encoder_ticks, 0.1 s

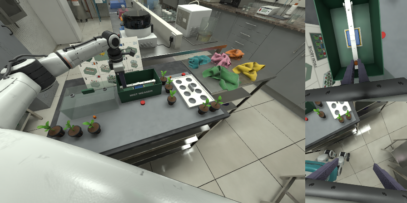R joints 16 134 17 109 -36 103 -155, 270 -347 434, 0 0 -100, 0 -100 0, 128. L joints 75 43 -73 70 77 -93 -32, 563 331 92, 1 0 -100, -83 -55 -1, 12. Torso joints 367. Base. Head 16 52. Camera 139 19 530, 60 17 -78, 28 -96 0
2233,3575,2237,3284,1633,3221,290,128,2905,2541,1223,2846,2928,994,1686,12,367,0,0,2048,2231,2634

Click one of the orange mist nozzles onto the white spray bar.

2224,3580,2242,3277,1635,3220,288,128,2888,2536,1216,2835,2924,1013,1680,0,366,0,0,2048,2229,2633
